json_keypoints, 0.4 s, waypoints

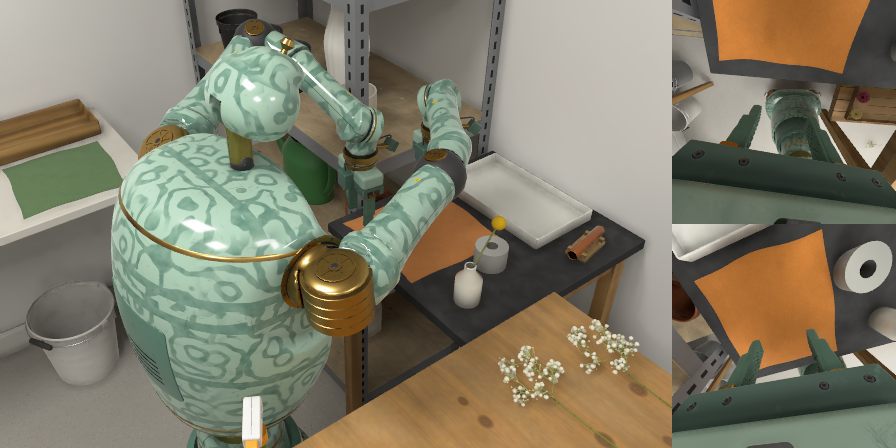R 581 47 140, 0 -1 -100, -18 -98 1, 60. L 395 80 140, -1 0 -100, -22 -98 0, 60. Base. Camera -402 -840 1044, 49 62 -61, 77 -64 -2
{"right": {"points": [581.3, 47.3, 260.0, 588.1, 85.8, 139.7, 573.7, 7.4, 140.2]}, "left": {"points": [395.8, 79.8, 260.5, 385.7, 40.9, 140.6, 403.4, 118.5, 140.4]}, "base": [0.0, 0.0, 0.000]}

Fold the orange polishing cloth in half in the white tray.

{"right": {"points": [581.9, 47.3, 259.7, 588.6, 85.8, 139.5, 574.2, 7.4, 140.0]}, "left": {"points": [396.4, 79.6, 260.1, 386.2, 40.7, 140.3, 403.9, 118.4, 140.0]}, "base": [34.6, -11.0, 0.023]}
